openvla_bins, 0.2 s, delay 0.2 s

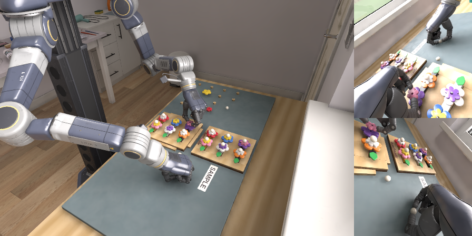R 5 199 742, 3 80 60, 96 -19 21, 5, tips 18 32 106, 18 61 108, 7 43 74, -10 40 66, -21 39 59. L 52 26 906, -10 87 49, -56 -45 69, 11, tips 16 -29 106, 18 -64 108, 6 -45 63, -10 -43 56, -22 -42 51. Base. Camera 614, -3 -80 -60

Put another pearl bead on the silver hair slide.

128 128 128 128 128 128 7 129 127 128 128 129 128 128 128 128 128 128 128 128 128 128 128 128 128 128 128 128 0 128 128 128 128 128 128 128 128 128 128 128 128 128 128 128 128 128 128
